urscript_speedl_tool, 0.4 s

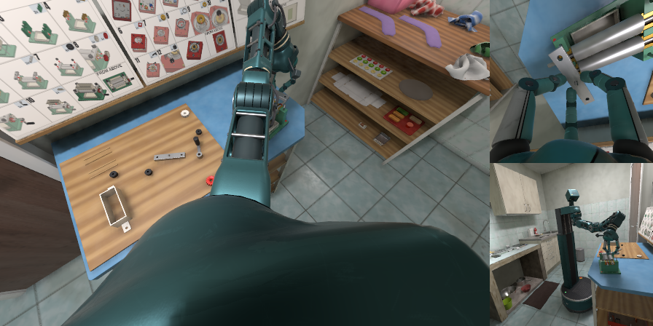R 116 458 559, 0 100 0, -99 0 15, 24, tips 0 -18 151, 22 13 154, -15 8 152. Base. Camera 613, 0 88 47, 100 0 0

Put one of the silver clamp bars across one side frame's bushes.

speedl(in_tool([0.002, -0.016, 0.038, 0.00, 0.00, 0.15]), a=5)
rq_move(240)
set_thumb([0.000, 0.000, 0.000])
set_index([0.000, 0.000, 0.000])
set_middle([0.000, 0.000, 0.000])
set_base([0.000, 0.000, 0.000])
